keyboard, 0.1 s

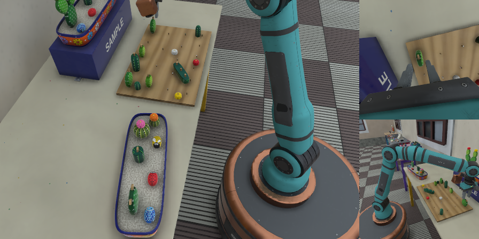R -123 723 1168, 0 100 0, 98 0 -20, 34. Camera 1583, 0 78 62, 100 0 0

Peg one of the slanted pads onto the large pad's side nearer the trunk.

> f13 s1 q1
